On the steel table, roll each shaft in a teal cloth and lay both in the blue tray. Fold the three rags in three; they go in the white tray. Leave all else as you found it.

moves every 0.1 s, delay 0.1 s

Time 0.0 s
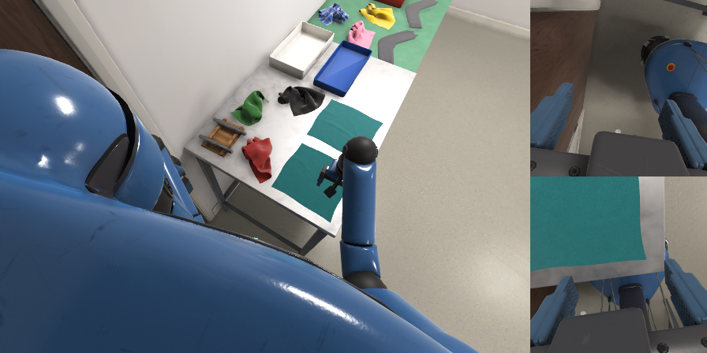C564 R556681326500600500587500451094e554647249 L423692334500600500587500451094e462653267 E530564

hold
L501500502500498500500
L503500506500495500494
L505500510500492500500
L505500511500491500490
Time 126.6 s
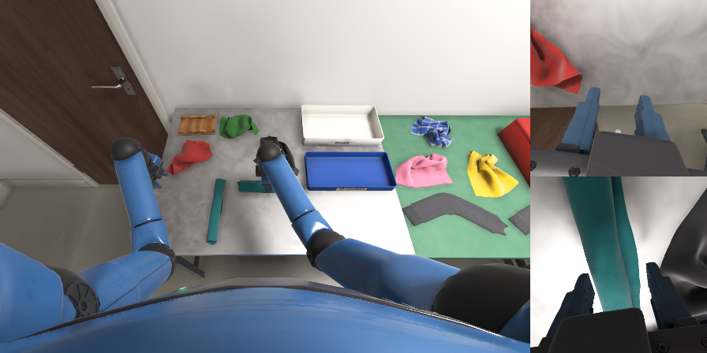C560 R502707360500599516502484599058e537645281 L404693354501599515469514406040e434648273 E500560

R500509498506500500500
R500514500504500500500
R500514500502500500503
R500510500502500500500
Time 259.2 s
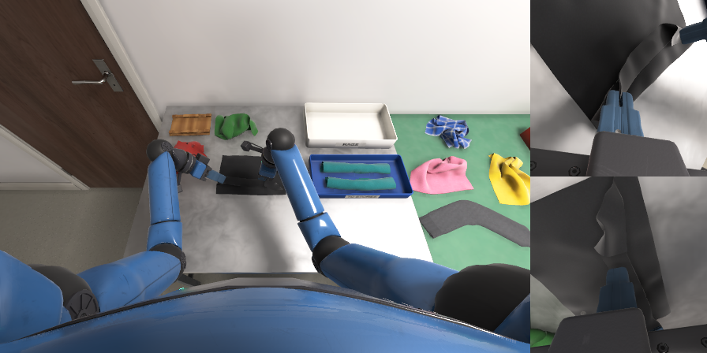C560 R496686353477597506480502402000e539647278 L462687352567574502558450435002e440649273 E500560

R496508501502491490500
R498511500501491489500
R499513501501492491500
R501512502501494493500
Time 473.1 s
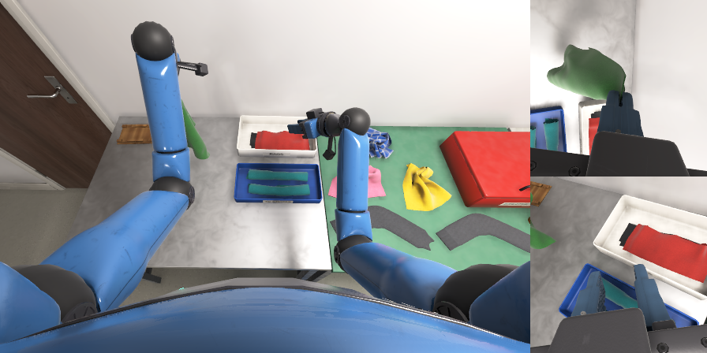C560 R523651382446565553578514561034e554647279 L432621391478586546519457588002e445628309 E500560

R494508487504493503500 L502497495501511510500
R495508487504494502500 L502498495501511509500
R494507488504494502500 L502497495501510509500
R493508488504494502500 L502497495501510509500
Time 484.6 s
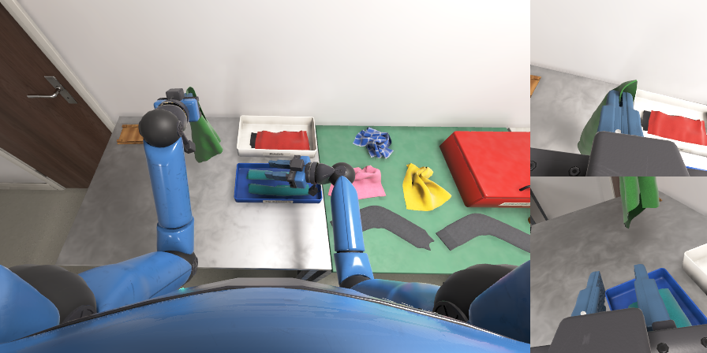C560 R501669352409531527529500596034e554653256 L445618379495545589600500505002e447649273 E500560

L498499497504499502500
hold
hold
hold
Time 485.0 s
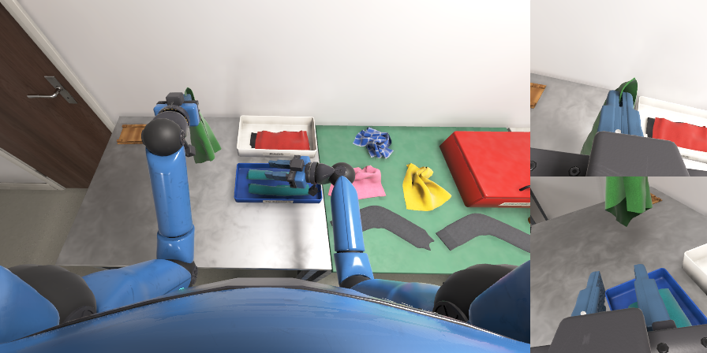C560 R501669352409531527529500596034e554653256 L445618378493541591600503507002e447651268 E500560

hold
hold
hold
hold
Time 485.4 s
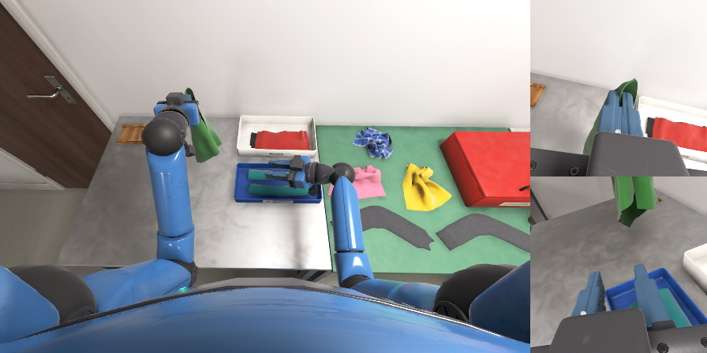C560 R501669352409531527529500596034e554653256 L445618378493541591600503507002e447651268 E500560

hold
hold
hold
hold
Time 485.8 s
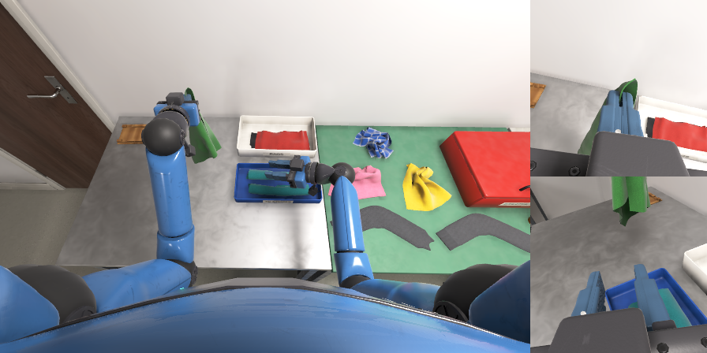C560 R501669352409531527529500596034e554653256 L445618378493541591600503507002e447651268 E500560

hold
hold
hold
hold
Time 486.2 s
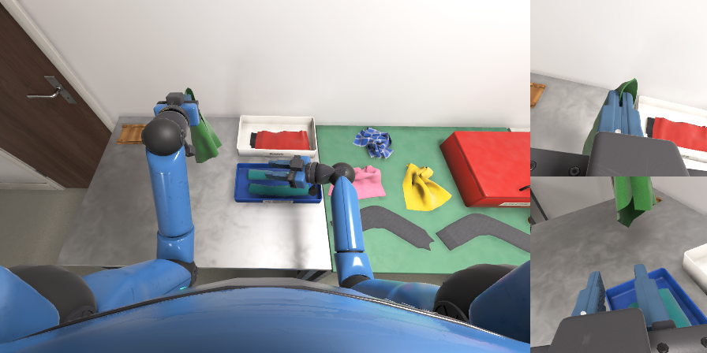C560 R501669352409531527529500596034e554653256 L445618378493541591600503507002e447651268 E500560

hold
hold
hold
hold
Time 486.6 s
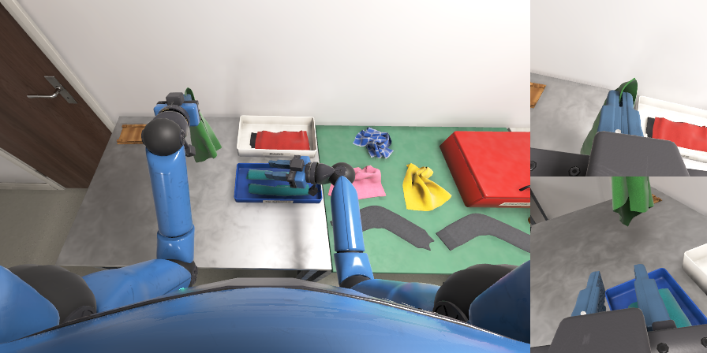C560 R501669352409531527529500596034e554653256 L445618378493541591600503507002e447651268 E500560

hold
hold
hold
hold
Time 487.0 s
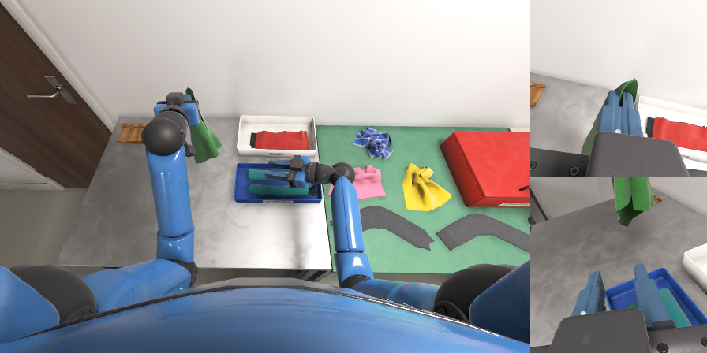C560 R501669352409531527529500596034e554653256 L445618378493541591600503507002e447651268 E500560

hold
hold
hold
hold
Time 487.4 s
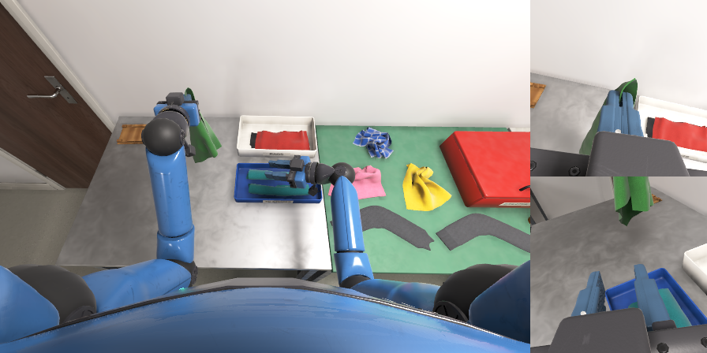C560 R501669352409531527529500596034e554653256 L445618378493541591600503507002e447651268 E500560

hold
hold
hold
hold
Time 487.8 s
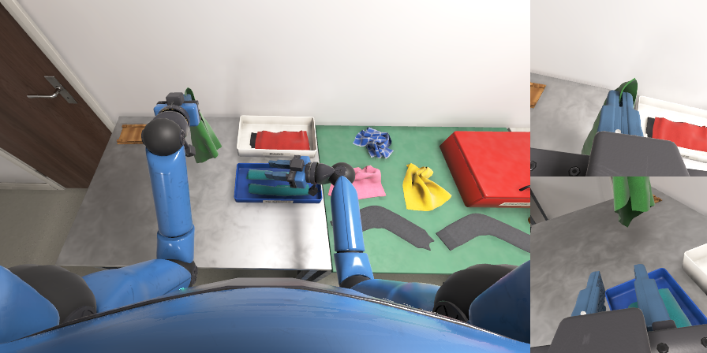C560 R501669352409531527529500596034e554653256 L445618378493541591600503507002e447651268 E500560

hold
R500502502499503497500 L502492500
R500505504499506493500 L504485500
R500507504499509491500 L505480500
R501508505499511490500 L506478499
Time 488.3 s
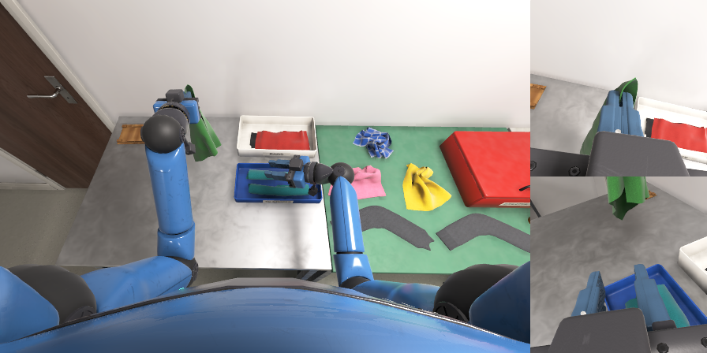C560 R501669353411534530532500595034e554653255 L445616378493541591600503507002e447650271 E500560

R501509506499513490500 L506475499
R501508506500514490500 L506474500
R502508506501515490500 L507473500
R502507507501516490497 L508472500
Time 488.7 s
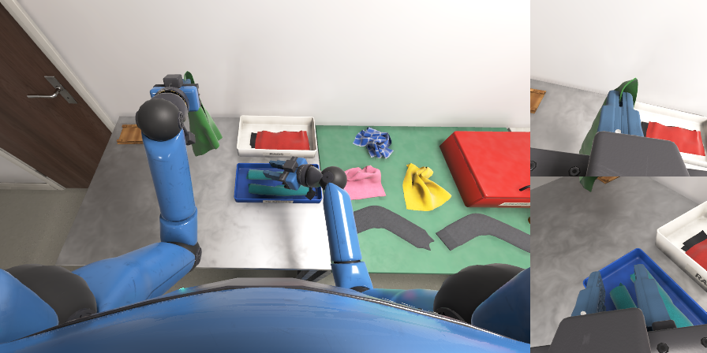C560 R502673355424547544548495588034e553654250 L448605378493541591600503507002e449646280 E500560

R502506507502516491507 L508473500
R501504507503516492500 L507475500
R501502506504516493500 L507477500
R500499506504515494500 L508478500
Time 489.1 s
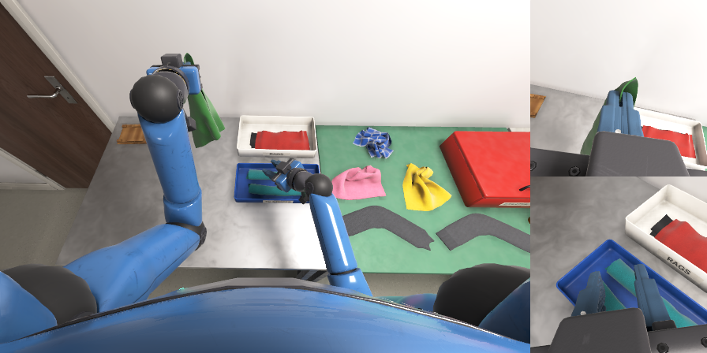C560 R502677359447556563568483572031e554654245 L452592378493541591600503507002e452641291 E500560

R498498506504516495500 L508478500
R496497506505517495500 L509477500
R494496506506516496500 L510477500
R493494506507516497500 L510478500
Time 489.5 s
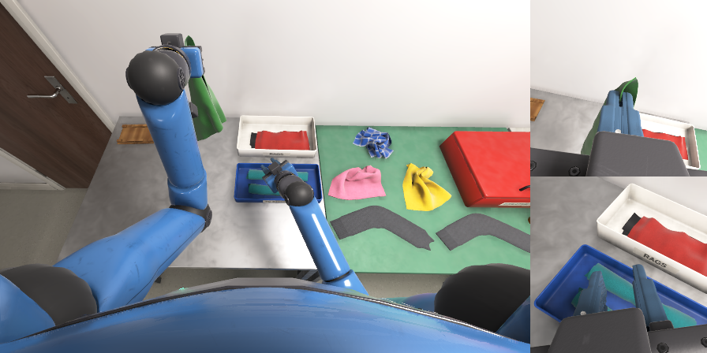C560 R501676362469555578581473552031e554654245 L455582378493541591600503507002e455634300 E500560

R492492505508516497500 L510480500
R491491505509515498496 L509481500
R491490505511513499500 L508484500
R491490505512510499491 L506486500
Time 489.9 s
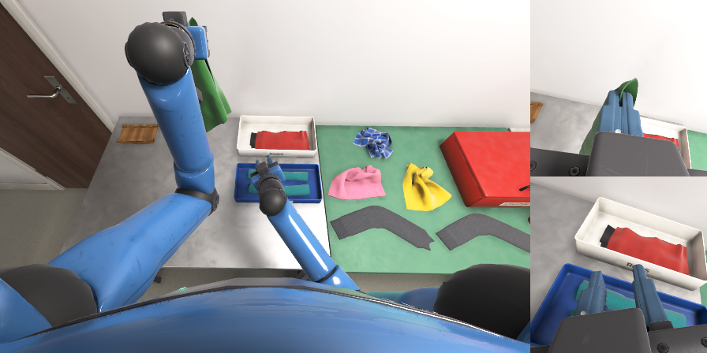C560 R498673364488547587589465531031e551654249 L459574378493541591600503507002e460627307 E500560

R490489505512508500500 L505490500
R490488505513506500500 L504493500
R490486505514505500500 L503495499
R490485505515504500500 L502496499
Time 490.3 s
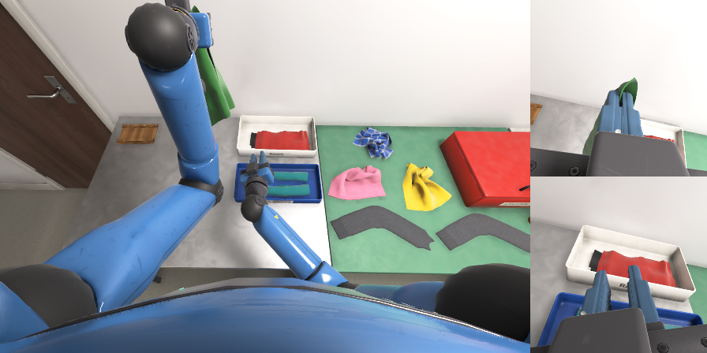C560 R493668366503528596592461509022e547653252 L462569378493541591600503507002e463623311 E500560

R489482506516503501500 L502497500
R489480505516503501500 L502497500
R489479505516502500500 L502497500
R489479504517501500500 L502498500
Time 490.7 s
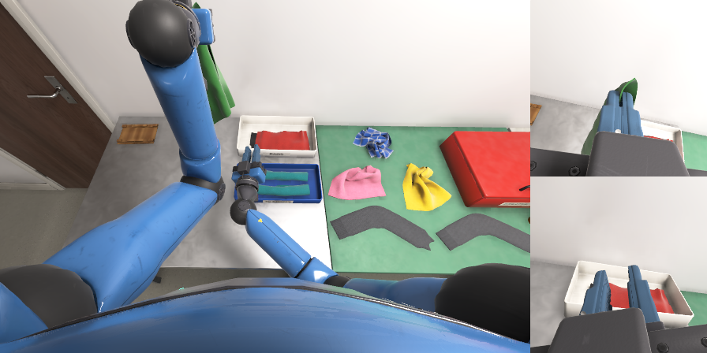C560 R488660369508504600592462494022e542652256 L463567378493541591600503507002e464622311 E500560

R490479504517500500500 L502498500
R491479503516500500500
R492480502516500499500
R491481501516499498500
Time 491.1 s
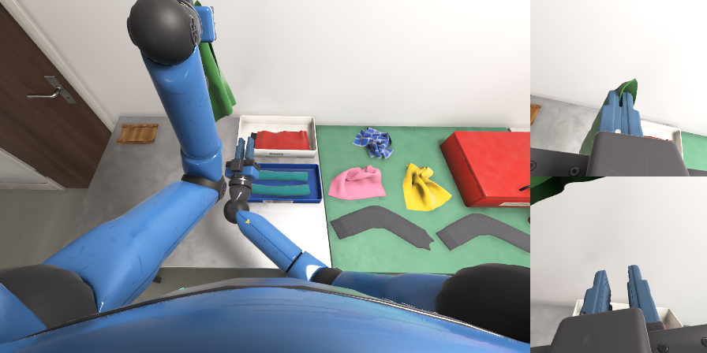C560 R484652370509482598592464485022e537651261 L464567378493541591600503507002e465621312 E500560

R491481501517498496500
R491480500517498494500
R491480500517499493500
R492481500517500492500
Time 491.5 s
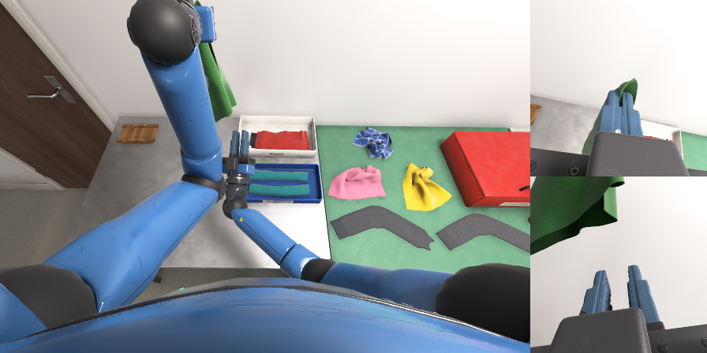C560 R479643371505454589591465477022e533649266 L464567378493541591600503507002e465621312 E500560

R493482499516501492500
R493483499515501493500
R494486499513502494500 L500499499
R496490499510502496500
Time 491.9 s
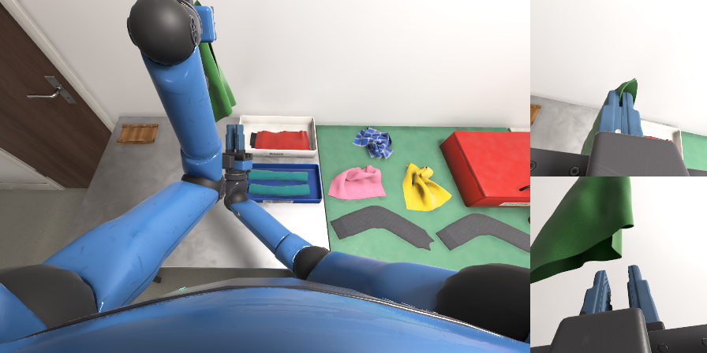C560 R476636371500436577587462468022e528646272 L464567378493541591600503507002e465621312 E500560

R498494499506501498500
hold
R500499499500500500500
hold
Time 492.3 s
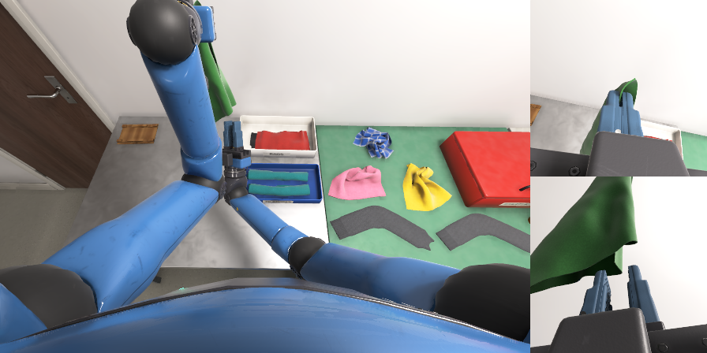C561 R475632370498427568584462461022e526643276 L464567378493541591600503507002e465621312 E500560

hold
hold
hold
hold
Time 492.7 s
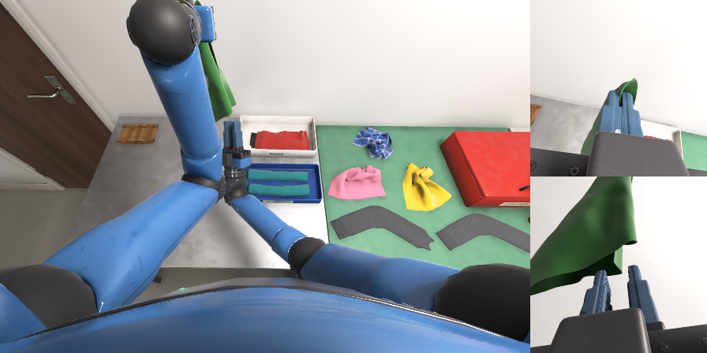C560 R475632370498427568584462462022e526644276 L464567378493541591600503507002e465621312 E500560

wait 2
R500497503
R499494507
R499492509
R499491509
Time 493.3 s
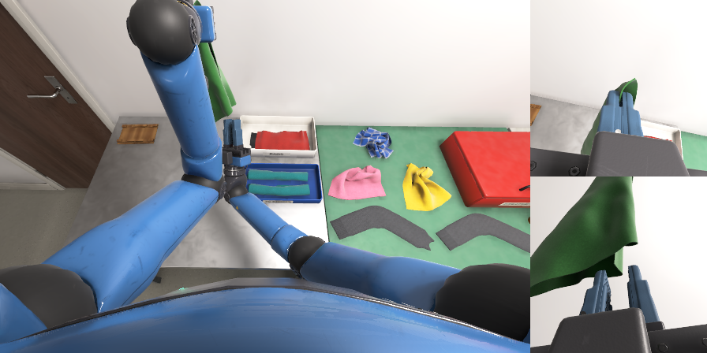C560 R475631372498427568584462461022e525643277 L464566378493541591600503507002e465621312 E500560

R499490509
R499491509
R499492508
R500492507
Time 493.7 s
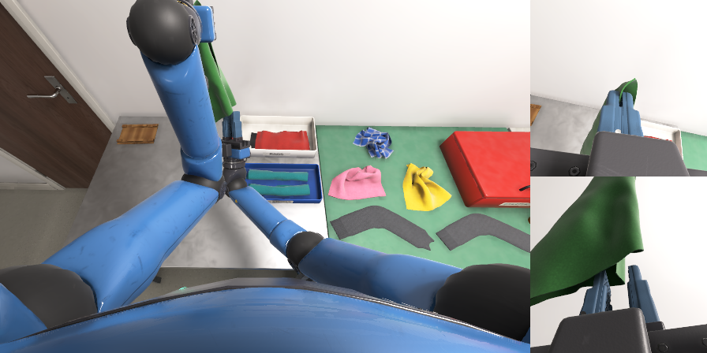C560 R474627376498427568584462461022e524642279 L464567378493541591600503507002e465621312 E500560

R501491507
R501492506
R500494505
R500496503
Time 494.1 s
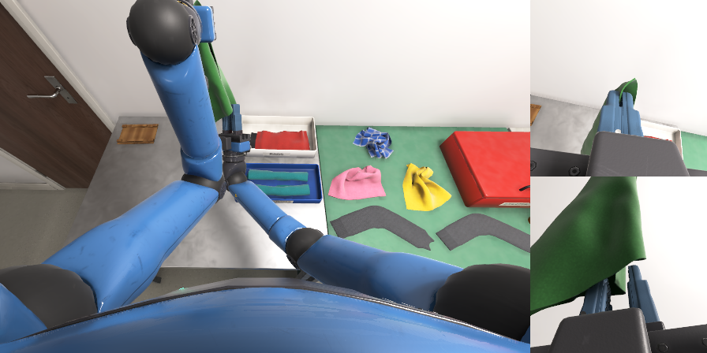C560 R474623379498427568584462461022e524641281 L464567378493541591600503507002e465621312 E500560

R500498501
hold
R500500500500500500489
hold
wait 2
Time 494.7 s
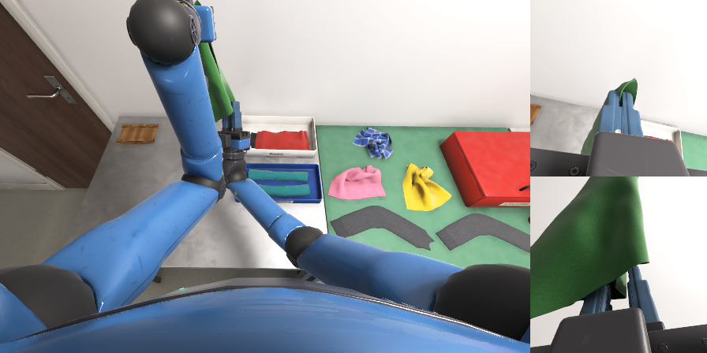C560 R474622380498427568584462461022e524641282 L464567378493541591600503507002e465621312 E500560

hold
hold
R500499499500500500489
hold
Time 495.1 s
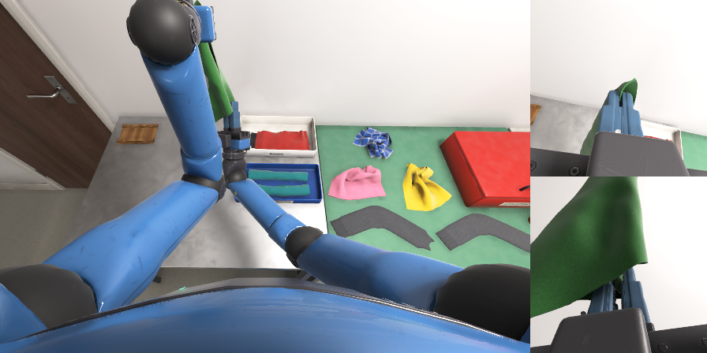C560 R474622380498427568584462461011e524641282 L464567378493541591600503507002e465621312 E500560

hold
hold
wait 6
R505499500495500501500 L496504501500503500500
R510499499490500503500 L492508503499507500500
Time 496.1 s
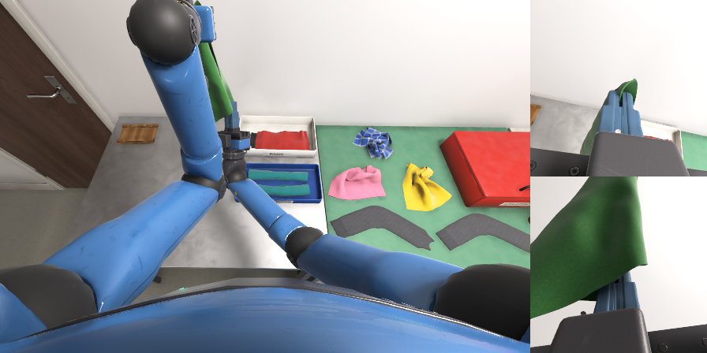C560 R474622380498427568584462462002e524641282 L464567378493541591600503507002e465621312 E500560

R512498498488500504500 L489510503499510500500
R513497497486500504500 L487512503500512500500
R515498497485500505500 L486513504500513500500
R516499498484500505500 L487514504500514500500
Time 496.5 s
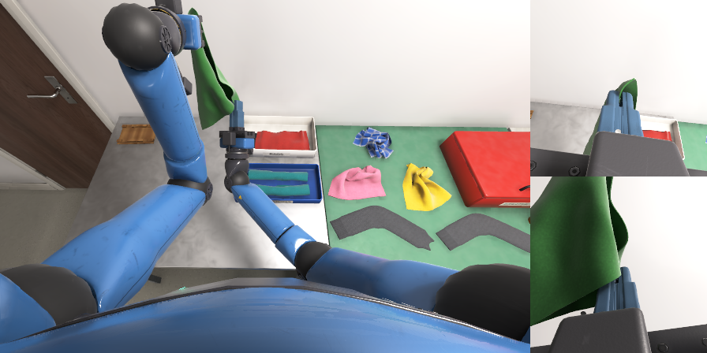C560 R479621380501441580586460469002e530646273 L459571380506542591600503493002e454625311 E500560

R515499500484501505500 L491514504501513500500
R514500500485501504500 L494514504502512500500
R514502501485500504500 L497515504501511501500
R513502502485499504500 L499516504501511501500
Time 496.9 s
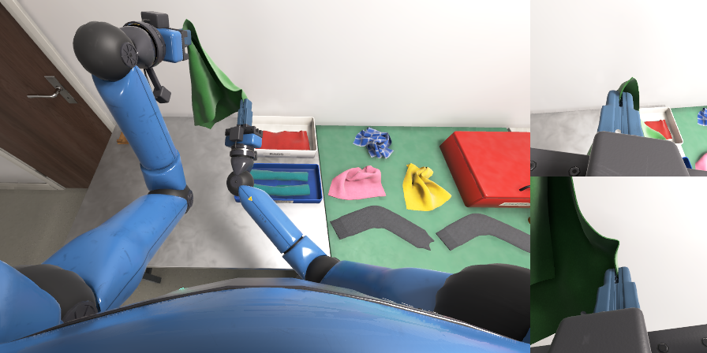C560 R486621380505462592589459478002e536650266 L455578382523541588596503473002e443630306 E500560

R512502502486498504500 L499517503501511501500
R512503502486498504500 L499517503500510501500
R511503502485499505500 L499518503500510501500
R511503503485498505500 L500519503500510501500
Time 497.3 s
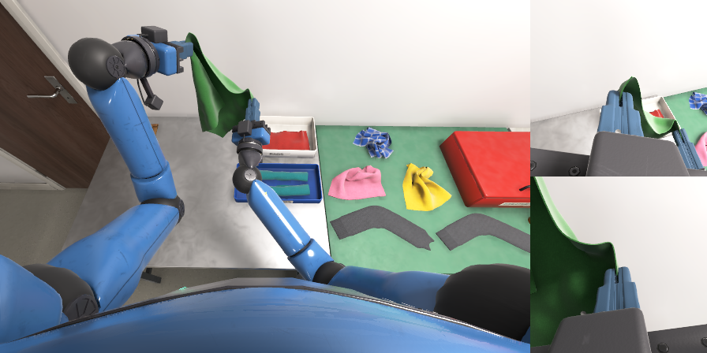C560 R492622381505483598591461489002e539651263 L454585383537540584591505458002e438634301 E500560

R510503503486497504500 L500518504499510501500
R510503502486497504500 L501518503499511501500
R511503502485497504500 L501518502500510501500
R511504502486497504500 L501518502500510501500
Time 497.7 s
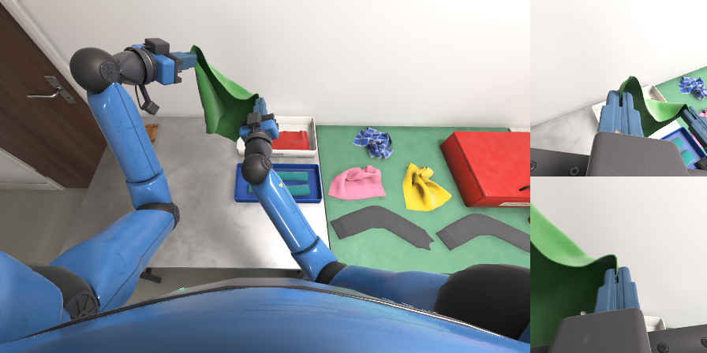C560 R496623382502505600594466500002e540651264 L455593385549542577583506444002e435636297 E500560

R510504502486496504500 L502516502500510501500
R510503502486495503500 L502516502500510501500
R510503502487493503500 L502516502499510501500
R510504502488491503500 L503516501499511501500
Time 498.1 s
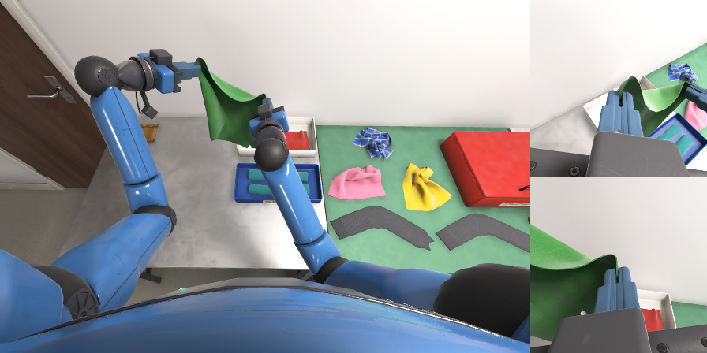C560 R501625383495527596595472513002e540650268 L455601386559543568573507432002e433637296 E500560

R510503503488489502500 L504515501499511500500
R510503503489488501500 L504515501499511500500
R509503502490487501500 L503515501499511501500
R508502501491487502500 L503515500499510501500
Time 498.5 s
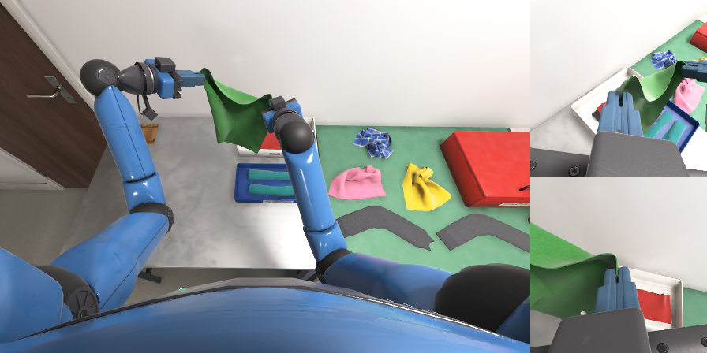C560 R505626384481541589593478530002e542649273 L457608386569544558562506422002e432636296 E500560

R509502501492487501500 L504515500499509501500
R509503502493486501500 L504515500500509501500
R508502502493486501500 L504514500500509501500
R509502502494487500500 L504514500500508502500
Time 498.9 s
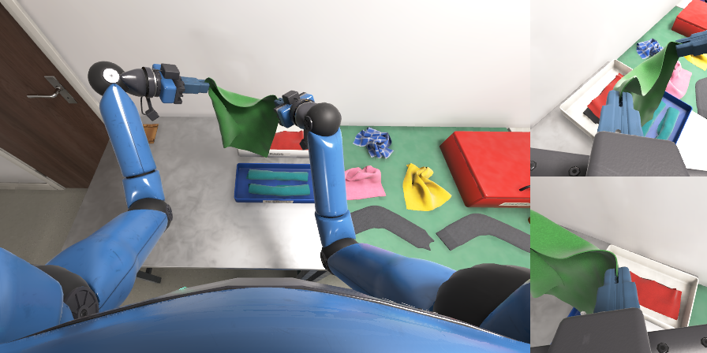C560 R509628385461553576584486553002e546647279 L458615387577545545548506412002e431635298 E500560

R509502502495486499500 L505514500500508502500
R508503502496485499500 L505514499500507501500
R508503502498485499500 L506514499500507501500
R508502503499485499500 L507514500501507502500
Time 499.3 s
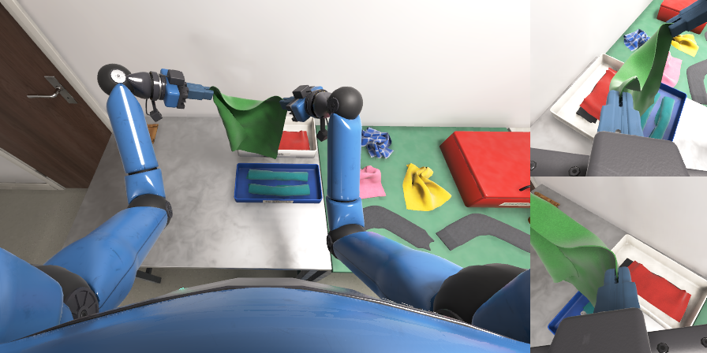C560 R513629386447559561570490571002e550644287 L460622387581547536537507407002e431634299 E500560

R508502503499485499500 L507513500501507502500
R508503502500484499500 L506513500501507501500
R508503501501485499500 L505511500501507501500
R508502501501485499500 L505510499502507501500
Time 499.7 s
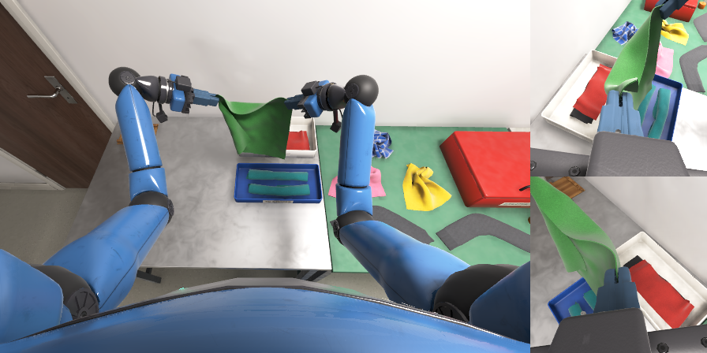C560 R516630387435560547551489585002e554640293 L463628387583548527526509404002e432633301 E500560

R508502501502485499500 L505509499502507501500
R508502500502485498500 L504509499503507501500
R507502499502485498500 L504508500504507501500
R507502500503484498500 L503508500504507501500
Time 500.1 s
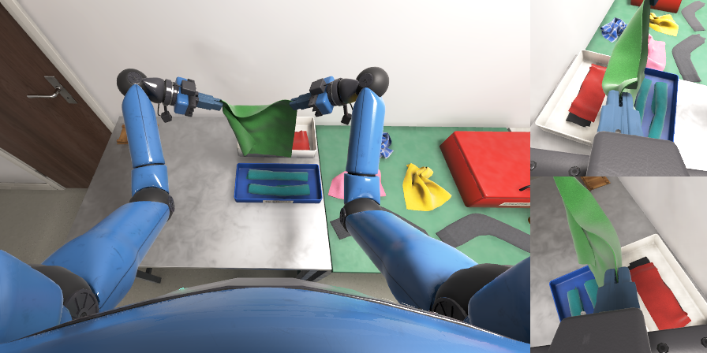C560 R520632387427560532530486594002e558636299 L465633387585549520515513402002e432632302 E500560

R507502500503485499500 L503507500503506501500
R506501499503486499500 L502507499503506501500
R505501499503488499500 L502506499503505501500
R504501500502491500500 L502504500503504501500
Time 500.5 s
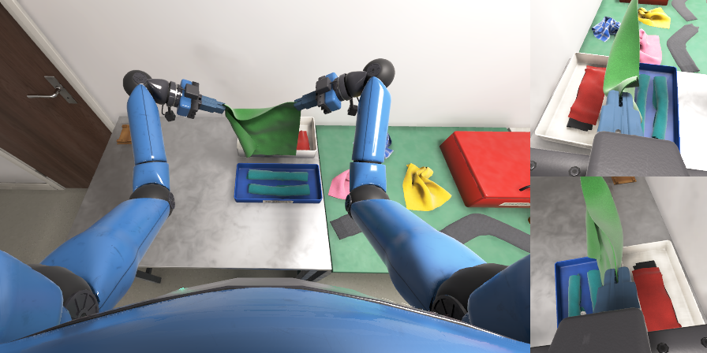C561 R523633387422561517507481598002e561631305 L467636387586549514505518402002e433630304 E500560

R502500499501495500500
R501499499 L500500499
hold
hold
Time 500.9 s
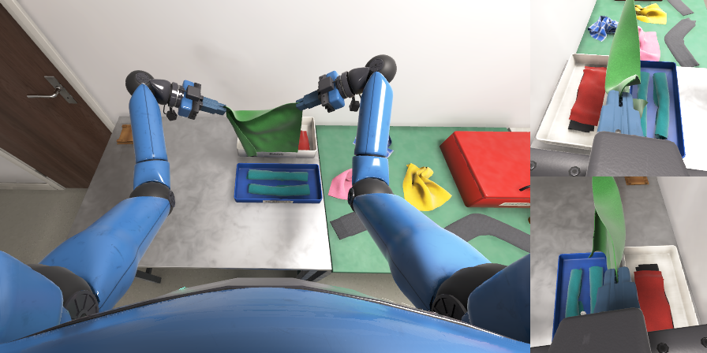C561 R524633387421560512499479598002e562629307 L467637387586549512502521402002e433630305 E500560

hold
hold
B500501500
B500505500
